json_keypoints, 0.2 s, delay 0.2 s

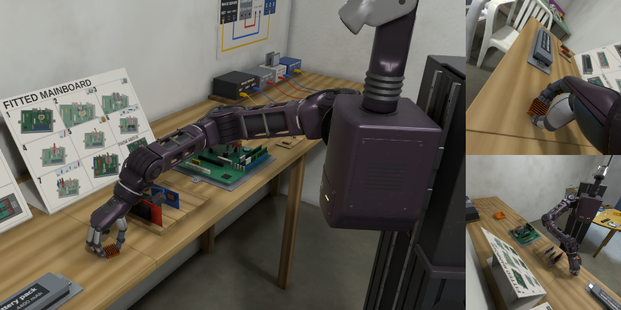R 567 -35 15, 0 1 -100, 79 61 1, 25, tips 12 21 104, 20 58 105, 6 58 105, -8 34 53, -18 33 48. Base. Camera 317 779 651, -1 -90 -43, -100 -1 5
{"arm": {"points": [566.8, -36.2, 134.8, 549.7, -48.9, 14.6, 585.1, -21.8, 15.0], "thumb": [12.5, 20.7, 104.3], "index": [20.4, 57.6, 105.3], "middle": [5.6, 58.2, 105.0], "ring": [-8.0, 33.6, 53.0], "little": [-17.5, 33.2, 47.7]}, "base": [0.0, 0.0, 0.000]}

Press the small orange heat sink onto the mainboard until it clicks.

{"arm": {"points": [567.2, -36.0, 149.4, 555.9, -44.3, 29.2, 579.6, -26.1, 29.5], "thumb": [14.6, 44.4, 96.5], "index": [18.1, 44.7, 101.3], "middle": [5.1, 48.0, 101.0], "ring": [-7.9, 33.6, 50.3], "little": [-17.6, 33.2, 46.1]}}
